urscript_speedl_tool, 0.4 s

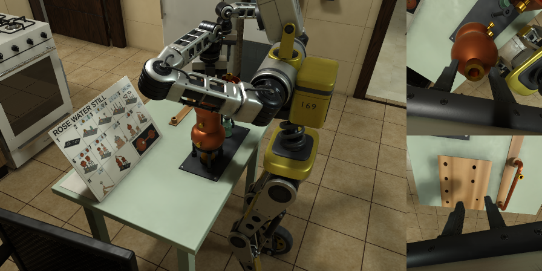R 86 689 1426, 0 100 0, -99 0 13, 36. L 18 620 1030, 0 100 0, 100 0 6, 54. Base. Camera 945, 0 62 78, 100 0 0

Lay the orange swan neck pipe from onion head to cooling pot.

speedl(in_tool([-0.099, 0.170, 0.137, 0.00, -0.01, 0.44]), a=5) # right
rq_move(173) # right
speedl(in_tool([-0.051, -0.040, -0.087, 0.00, 0.00, 0.00]), a=5) # left
rq_move(129) # left
set_base([0.000, 0.000, 0.000])
